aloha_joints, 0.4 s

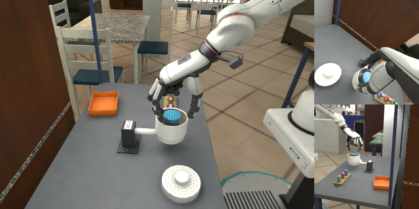R joints -5 -2 123 -24 27 19, 592 45 179, 0 1 -100, 99 -12 0, 72, tips 21 18 177, 33 112 178, 9 110 178, -14 57 94, -30 55 84. Torso joints 493. Base. Camera 700 584 563, -8 -83 -55, -100 8 3
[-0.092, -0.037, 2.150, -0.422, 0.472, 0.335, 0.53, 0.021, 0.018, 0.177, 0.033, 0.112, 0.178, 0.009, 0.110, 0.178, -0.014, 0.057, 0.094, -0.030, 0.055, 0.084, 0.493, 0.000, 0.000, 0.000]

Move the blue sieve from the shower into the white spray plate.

[-0.009, -0.035, 2.149, -0.315, 0.453, 0.175, 0.35, 0.022, 0.038, 0.175, 0.033, 0.098, 0.177, 0.009, 0.098, 0.176, -0.014, 0.057, 0.091, -0.029, 0.056, 0.081, 0.493, 0.000, 0.000, 0.000]
